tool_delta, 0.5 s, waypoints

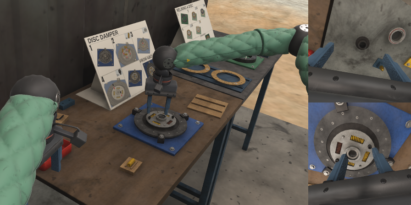R 90 631 1082, 0 100 0, -100 0 -4, 55. L -182 531 550, 0 100 0, -32 0 -95, 110. Camera 707, 6 48 87, 99 -12 0

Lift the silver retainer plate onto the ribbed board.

R496481504500499566500 L500500500500500500500
